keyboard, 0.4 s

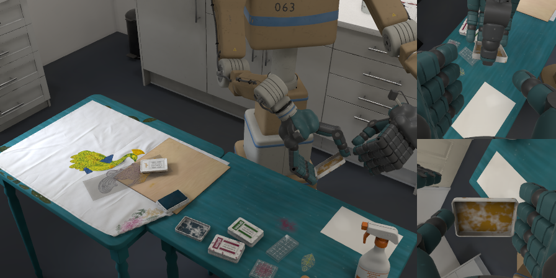R 330 892 1081, 62 74 -28, -78 63 -6, 91, tips 0 -61 180, 43 55 184, 14 55 184, -14 55 184, -43 55 184. L 438 846 1078, -78 63 -4, 4 12 99, 76, tips 0 53 180, 43 -50 183, 14 -50 183, -14 -50 183, -43 -50 183. Camera 1147, -1 60 80, 100 1 0

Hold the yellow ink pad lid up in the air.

R> a1 f32 x15 L> f33
